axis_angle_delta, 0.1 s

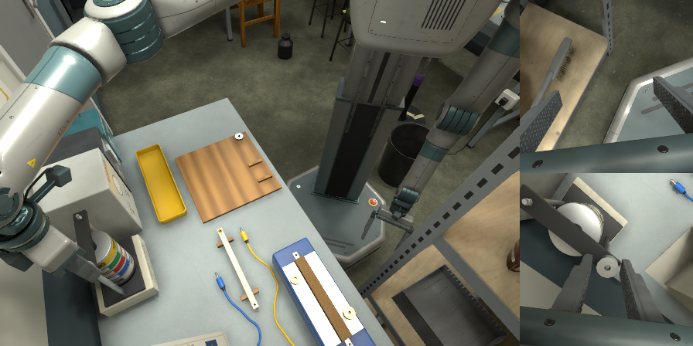R 744 -530 1111, 0 0 -100, 28 96 0, 39. L 239 188 459, 46 -12 -88, -22 -97 1, 128. Base. Camera 827 -157 1667, -55 -16 -82, -26 97 -2

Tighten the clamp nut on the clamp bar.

right position: 0.0 0.0 0.0; rotation: 0.68 -0.13 0.72 0.1; gripper: 3.8
left position: 0.0 0.0 0.0; rotation: -0.93 -0.35 -0.07 0.1
base: 0.0 0.0 0.0
